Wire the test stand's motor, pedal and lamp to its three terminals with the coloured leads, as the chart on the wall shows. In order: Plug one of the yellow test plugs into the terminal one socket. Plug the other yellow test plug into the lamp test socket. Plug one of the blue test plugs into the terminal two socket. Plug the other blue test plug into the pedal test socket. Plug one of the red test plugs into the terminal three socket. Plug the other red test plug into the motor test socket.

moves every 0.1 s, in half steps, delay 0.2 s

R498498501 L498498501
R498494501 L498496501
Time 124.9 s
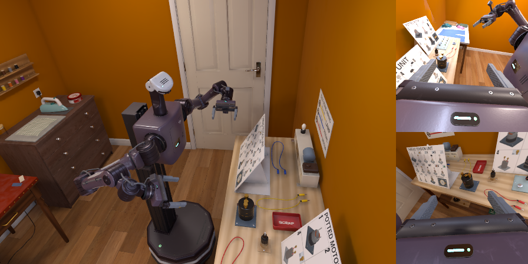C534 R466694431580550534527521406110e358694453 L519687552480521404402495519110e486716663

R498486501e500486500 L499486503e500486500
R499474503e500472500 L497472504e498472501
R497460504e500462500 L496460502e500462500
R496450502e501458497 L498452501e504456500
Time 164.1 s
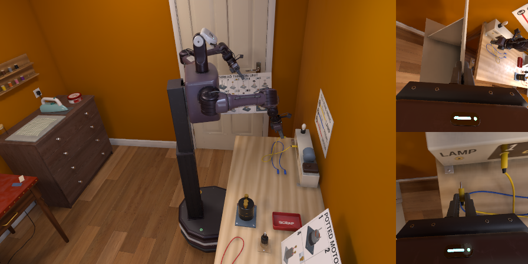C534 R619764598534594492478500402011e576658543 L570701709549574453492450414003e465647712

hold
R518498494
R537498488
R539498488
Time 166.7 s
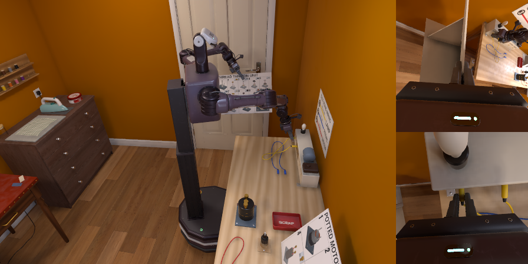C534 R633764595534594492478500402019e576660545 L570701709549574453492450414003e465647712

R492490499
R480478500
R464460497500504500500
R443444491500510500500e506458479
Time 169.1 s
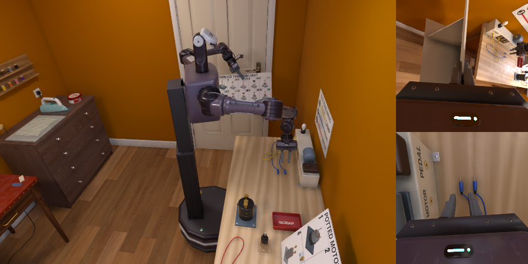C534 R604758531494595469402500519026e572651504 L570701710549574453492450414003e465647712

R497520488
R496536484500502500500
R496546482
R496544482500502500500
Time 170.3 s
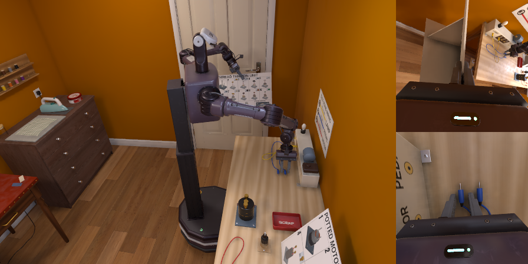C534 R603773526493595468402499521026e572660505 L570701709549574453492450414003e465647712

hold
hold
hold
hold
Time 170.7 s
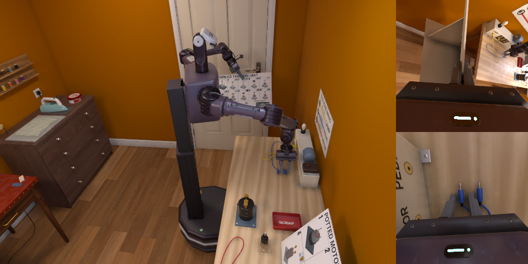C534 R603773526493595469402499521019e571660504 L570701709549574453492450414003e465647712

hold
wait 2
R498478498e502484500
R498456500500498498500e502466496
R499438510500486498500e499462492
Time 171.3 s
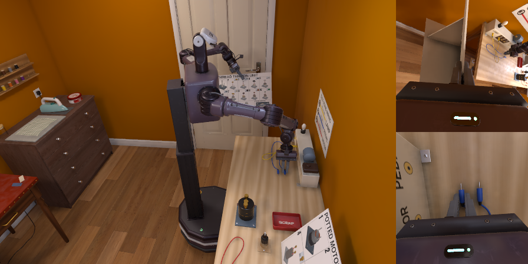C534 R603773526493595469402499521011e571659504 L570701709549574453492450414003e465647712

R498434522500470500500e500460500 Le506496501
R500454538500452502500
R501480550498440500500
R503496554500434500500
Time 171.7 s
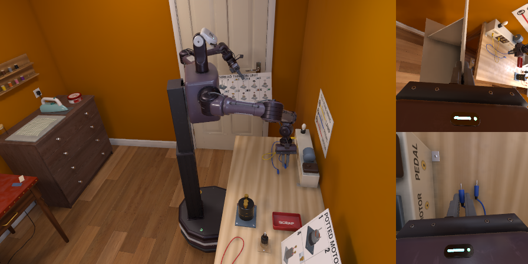C534 R603762529497595469400500509010e571652503 L570701709549574453492450414003e465647712

R503498556500434500500
R501496556500434500500
R499496556502434500500
R499498556502434500500e503500510
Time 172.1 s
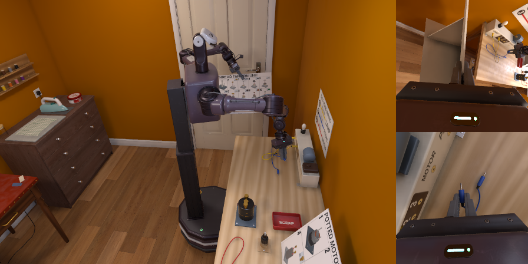C534 R604759541512595470408499461010e573648508 L570701710549574453492450414003e465647712

R500496558502434500500e503500510
R500496558500436500500
R501498556500436498500
R512508545502446498500
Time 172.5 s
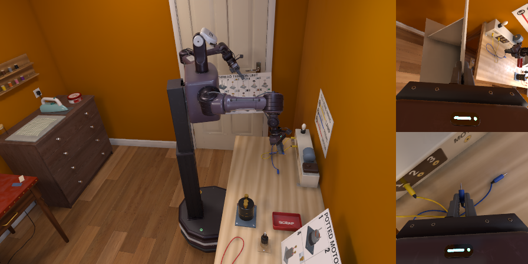C534 R604758556526595482444499417010e574647512 L570701709549574453492450414003e465647712

R525518530502460500500e502526498
R531522509500478500500
R529522493
R516512495502500500500
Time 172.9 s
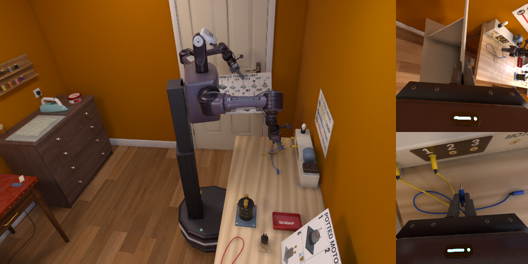C534 R607760565531595492475499403010e575648513 L570701710549574453492450414003e465647712

R502502498
R498498498
hold
R502498496
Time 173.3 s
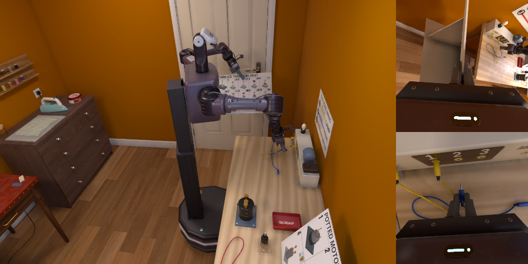C534 R612764565531595493478500402010e575651513 L570701709549574453492450414003e465647712

R516498495500500498500
R529498491500500496500
R535500491500500496500
R535498491500500496500e500512502 Le504500504
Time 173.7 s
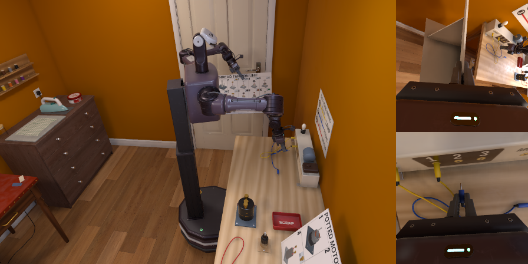C534 R613763564532595493478500403010e575651513 L570701709549574453492450414003e465647712

R527496491e500514496
R519498492500500498500e500516496
R515500493
R515498493
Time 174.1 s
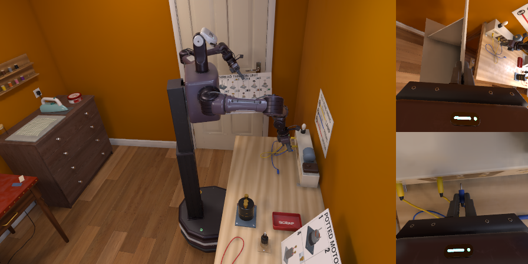C534 R622763563534594492478500402010e575653512 L570701709549574453492450414003e465647712

R520496494
R521498492
R523498492500500498500
R525498492
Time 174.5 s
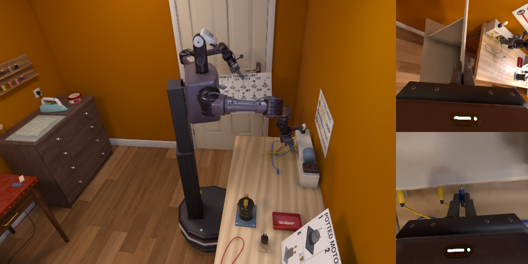C534 R624763562534594492478500402010e575654513 L570701709549574453492450414003e465647712

R525498492
R516498495
R504498496
R494498499
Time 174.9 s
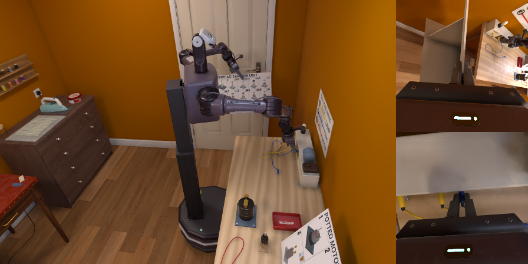C534 R626763561533594492479499402010e575654513 L569701710549574453492450414003e465647712

R492498499
hold
hold
R494498499500500500516
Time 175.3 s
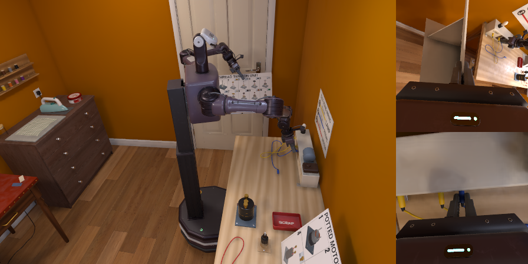C534 R626764562534594492478500402010e575654513 L570701709548574453492450414003e465647712

hold
hold
hold
hold
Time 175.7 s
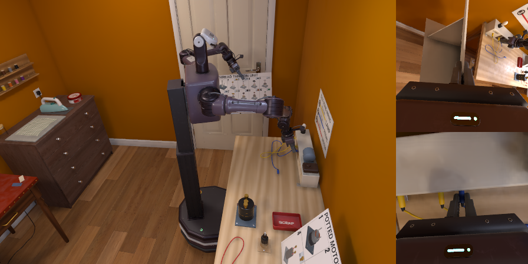C534 R626764562535594492478500402010e575654513 L570701709549574453492450414003e465647712

hold
R496496498
R486484501
R472470503500502500500
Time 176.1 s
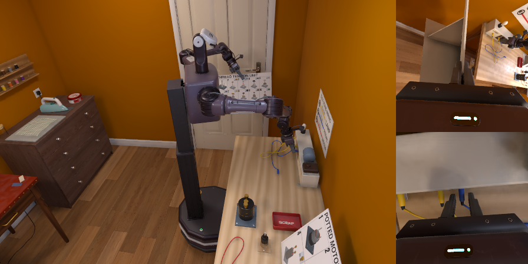C534 R626763562534594492478500402026e575654513 L570701709549574453492450414003e465647712

R452452501500508500500
R437444496500518500500
R444462479502538500500
R456488460502556502500e502502500
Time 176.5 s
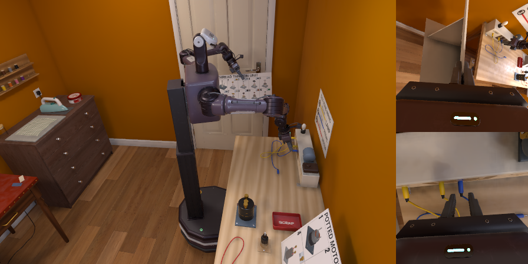C534 R620757562534594491476500403026e574651510 L570701709549574453492450414003e465647712

R465504453500564502500e503512506
R471510452500564502500e502516502 Le506494501
R469512453502564502500e502506504
R467508453502564502500e502496504
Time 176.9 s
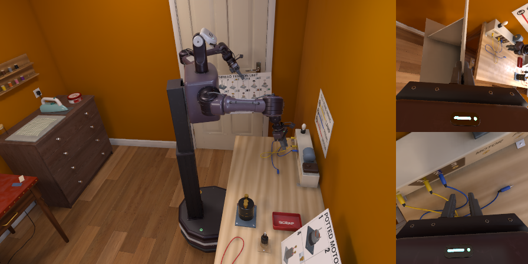C534 R609753555527594479437501422026e573651508 L570701709549574453492450414003e465646712

R466506455502562500500e500492502 Le504508504
R467510453500562500500e500496500
R468510455500564502500e497504490 Le506496501
R470510457502564502500e495512484
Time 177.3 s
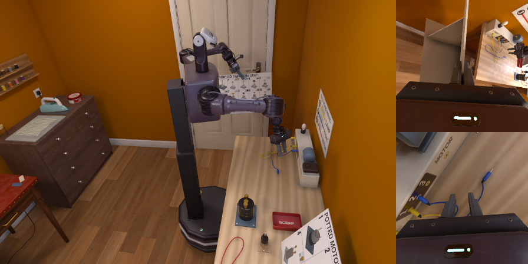C534 R603755546515595471410501456026e573650507 L570701709549574453492450414003e465647712

R472508460502558502500e495502484 Le504508504
R475506466502548500500e495496490
R479504474500536500500e495502486
R486502483500524500500e497502492
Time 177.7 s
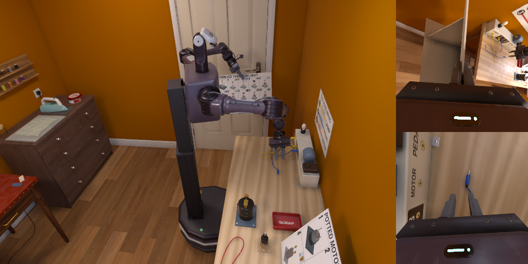C534 R597758536498595469400500506026e571650503 L570701709549574453492450414003e465647712

R491502491
hold
R498500498502500500500
hold
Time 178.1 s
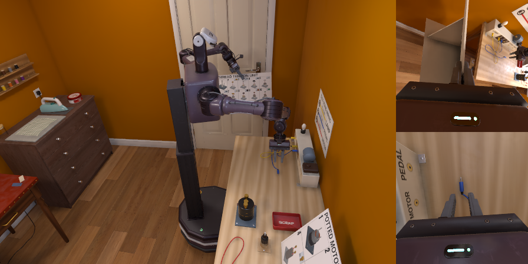C534 R594758533494595469402500521026e571650501 L570701709549574453492450414003e465646712

R498498498500500500500
hold
R500500498
R497512492
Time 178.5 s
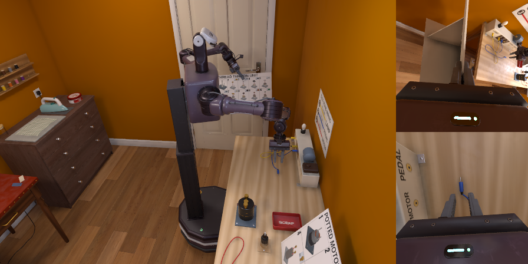C534 R594758533493595470402500521026e570650501 L570701709549574453492450414003e465646712

R495528488
R496542482
R496548480
R495542484
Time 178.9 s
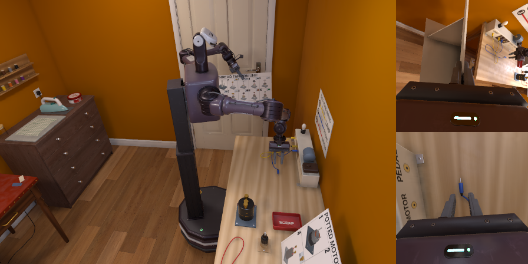C534 R594761532493595469402500521026e570652501 L570701710549574453492450414003e465646712

R495532490
R497524494
R498518496
R498510496
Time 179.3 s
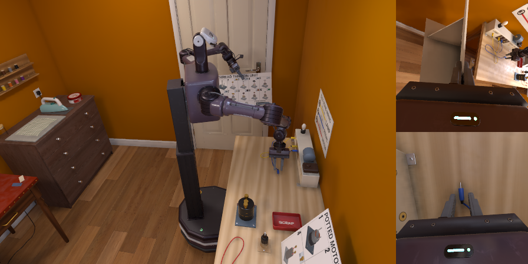C534 R593771529493595469402500521026e570657501 L570701709549574453492450414003e465646712

hold
hold
R498498498500500500474
hold
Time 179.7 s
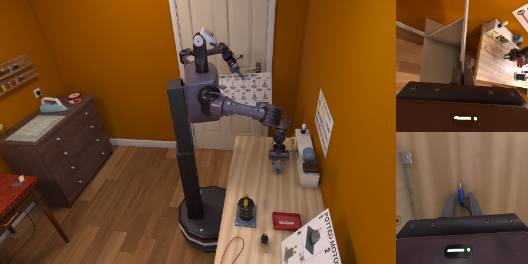C534 R593773529493595469402500521026e570659501 L570701709549574453492450414003e465646712

hold
R498500498
hold
hold
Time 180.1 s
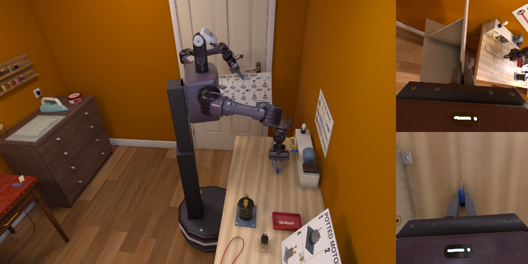C534 R593773529493595469402500521011e570659502 L570701709549574453492450414003e465646712

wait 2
R498480498
R498456496502496500500
R499438492502484500500
R499432486500470500500e490450481 Le506500501
